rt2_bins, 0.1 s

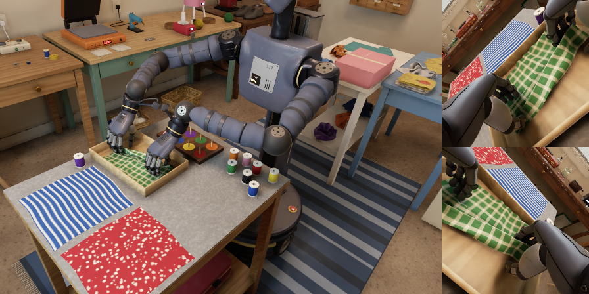R 632 -212 801, 0 0 -100, 96 28 0, 35, tips 15 22 124, 21 72 125, 4 71 125, -13 72 122, -27 74 109. L 605 -44 801, -1 0 -100, -100 9 1, 39, tips 15 -20 124, 21 -74 125, 4 -74 125, -13 -75 122, -28 -76 109. Base. Camera 1101 669 1525, -61 -53 -59, -69 72 7

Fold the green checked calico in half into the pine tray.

0 128 128 130 128 128 128 164 128 128 128 128 128 128 128 128 128 128 128 128 128 128 128 128 128 130 128 128 128 145 128 128 128 128 128 128 128 128 128 128 128 128 128 128 128 128 128 128
